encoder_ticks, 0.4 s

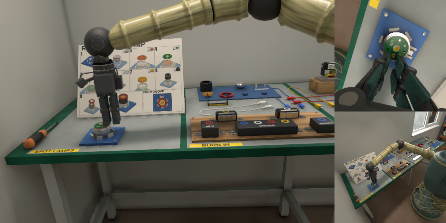R joints 113 0 66 70 120 78 1, 811 208 67, -1 0 -100, 87 -50 -1, 14. Torso joints 397. Base. Camera 62 479 367, 79 -51 -35, -56 -82 -7
3329,2053,2803,2840,3418,2934,2061,14,397,0,0,2048

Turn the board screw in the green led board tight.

3283,2061,2867,2810,3349,2982,1593,14,398,0,0,2048
